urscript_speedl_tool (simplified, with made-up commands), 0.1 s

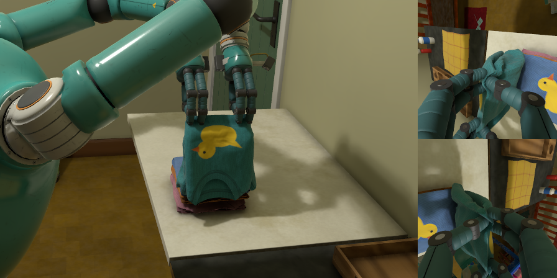R 94 433 1070, 14 79 -60, 21 -62 -76, 0, tips 0 -6 142, 12 7 146, -12 8 146. L -4 433 1049, 15 78 -61, -23 63 74, 0, tips 0 5 143, 12 -8 145, -12 -8 145. Base. Camera 1418, 2 41 91, 100 -6 0

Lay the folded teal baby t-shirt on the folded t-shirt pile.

right: speedl(in_tool([0.006, -0.063, -0.009, -0.03, 0.03, 0.03]), a=5)
right: rq_move(255)
right: set_thumb([0.000, 0.000, 0.000])
right: set_index([0.000, 0.000, 0.000])
right: set_middle([0.000, 0.000, 0.000])
left: speedl(in_tool([-0.006, 0.061, -0.009, 0.00, 0.00, 0.00]), a=5)
left: rq_move(255)
left: set_thumb([0.000, 0.000, 0.000])
left: set_index([0.000, 0.000, 0.000])
left: set_middle([0.000, 0.000, 0.000])
set_base([0.000, 0.000, 0.00])
